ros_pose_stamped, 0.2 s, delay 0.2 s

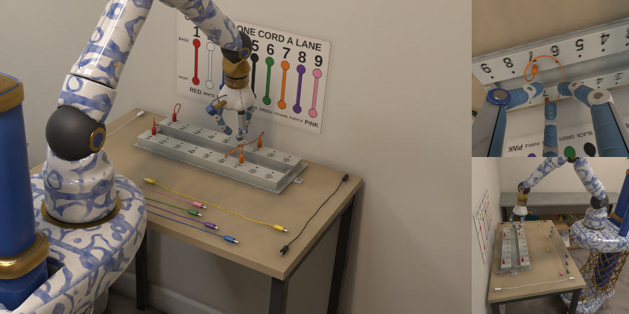R 567 -92 116, 20 5 -98, 69 71 17, 25, tips 0 -20 146, 17 10 146, -18 11 146. Base. Camera -867 -802 940, 78 39 -49, 47 -88 5
pose: {position: {x: 0.5672, y: -0.0916, z: 0.1162}, orientation: {x: 0.380, y: 0.920, z: 0.059, w: 0.082}}
gripper: {position: 0.0248}
thumb: {thumb_x: 0.0000, thumb_y: -0.0204, thumb_z: 0.1464}
index: {index_x: 0.0175, index_y: 0.0100, index_z: 0.1462}
middle: {middle_x: -0.0177, middle_y: 0.0107, middle_z: 0.1462}
base: {forward: 0.0000, left: 0.0000, turn_left: 0.000}

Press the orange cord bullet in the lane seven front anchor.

pose: {position: {x: 0.5575, y: -0.1136, z: 0.1002}, orientation: {x: 0.228, y: 0.961, z: 0.152, w: 0.036}}
gripper: {position: 0.0245}
thumb: {thumb_x: 0.0000, thumb_y: -0.0207, thumb_z: 0.1465}
index: {index_x: 0.0174, index_y: 0.0098, index_z: 0.1463}
middle: {middle_x: -0.0182, middle_y: 0.0105, middle_z: 0.1457}
base: {forward: 0.0000, left: -0.0001, turn_left: 0.000}
